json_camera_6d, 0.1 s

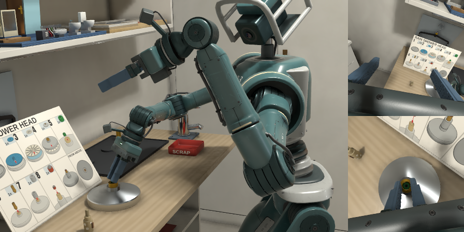R -190 191 1402, -42 90 -3, -49 -20 85, 20. L -123 -78 956, -85 40 34, 24 -28 93, 110. Base. Camera 606, -4 -97 -25
{"right": {"position": [-0.190, 0.191, 1.402], "rotation": [-0.763, -0.375, -0.526, -0.487, -0.201, 0.850], "gripper": 0.020}, "left": {"position": [-0.123, -0.078, 0.956], "rotation": [-0.470, -0.872, -0.140, 0.244, -0.281, 0.928], "gripper": 0.110}, "base": [0.000, 0.000, 0.000]}

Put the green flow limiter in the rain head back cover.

{"right": {"position": [-0.190, 0.193, 1.402], "rotation": [-0.764, -0.374, -0.526, -0.487, -0.200, 0.850], "gripper": 0.029}, "left": {"position": [-0.124, -0.078, 0.956], "rotation": [-0.470, -0.871, -0.140, 0.244, -0.281, 0.928], "gripper": 0.110}, "base": [0.000, 0.000, 0.000]}
